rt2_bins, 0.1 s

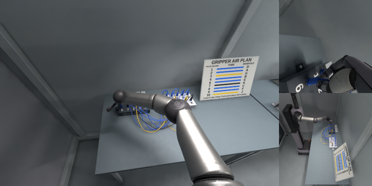R 624 64 86, 9 -18 -98, 93 37 2, 0, tips 11 32 104, 14 46 104, 5 37 59, -8 34 53. Base. Camera 128 -10 681, 69 -7 -72, -11 -99 0

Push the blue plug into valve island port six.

0 128 128 128 128 128 128 254 127 127 129 127 129 129 128 128 128 128 128 128 128 128 128
